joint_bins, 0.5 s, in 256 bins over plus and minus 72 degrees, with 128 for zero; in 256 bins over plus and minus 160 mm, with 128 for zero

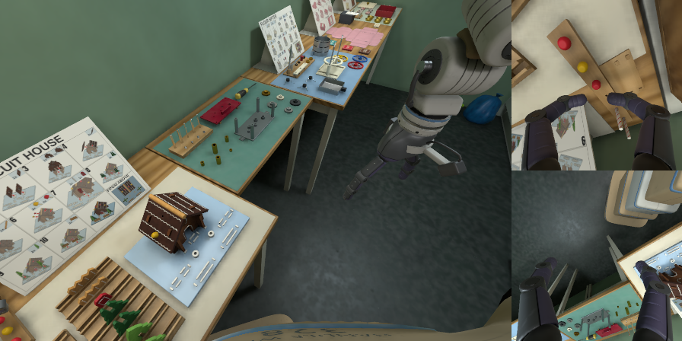R joints 134 53 -121 132 -77 22 68, 294 -330 312, 0 0 -100, -11 99 0, 123, tips 0 -70 146, 0 70 147. L joints 79 75 -120 86 -38 -5 25, 327 559 54, 19 4 -98, -25 97 -1, 28, tips 0 23 130, 0 -22 131. Torso joints 658. Base. Camera 90 -19 672, 63 -17 -76, -26 -97 0

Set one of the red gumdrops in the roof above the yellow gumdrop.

128 128 128 128 128 128 128 248 128 128 128 128 128 128 119 121 127 120 137 129 129 55 128 128 128 128 128 128 128 128 128 128
